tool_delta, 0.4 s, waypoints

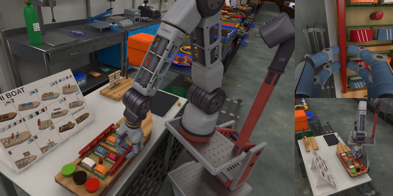R -24 593 551, -10 99 5, -87 -11 48, 13, tips 18 -15 146, 18 14 145, -18 14 145, -18 -15 146. Base. Camera 1507, 5 52 85, 100 -10 0

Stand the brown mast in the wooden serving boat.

R500501496500500500509t500496501i500504501m500504501r500496500
